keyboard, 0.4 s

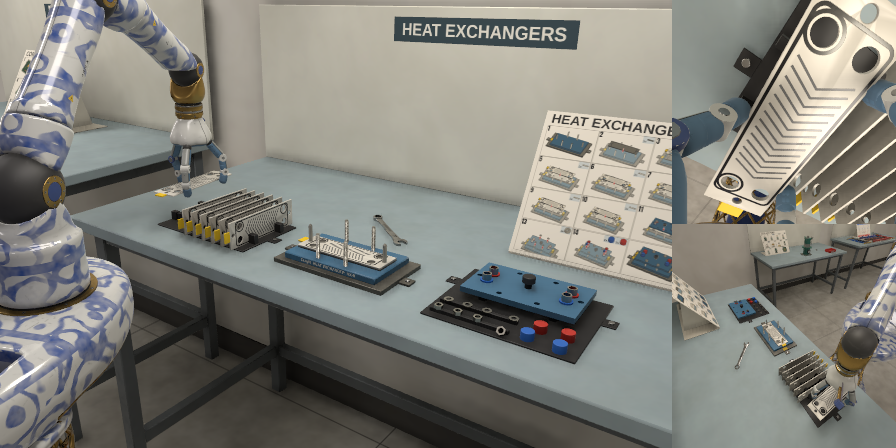R -326 405 1354, -2 100 2, 85 3 -52, 97, tips 0 -36 148, 57 35 147, -57 35 147. Base. Camera 496, 0 35 94, 100 1 0

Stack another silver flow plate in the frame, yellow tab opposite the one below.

> d78 r14 s60 i1 q21 l1 x15
